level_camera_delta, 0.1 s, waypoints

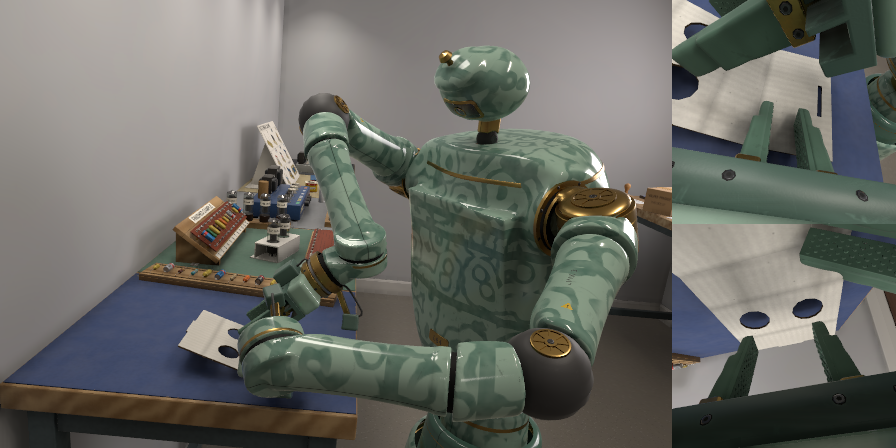R -103 358 752, -76 65 3, -4 0 -100, 54. L -40 403 709, 3 53 85, 100 0 -3, 22. Base. Camera 421, 2 24 97, 100 -8 0

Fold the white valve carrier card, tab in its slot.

R499499499500500500500 L500512500497499500500 B500501500
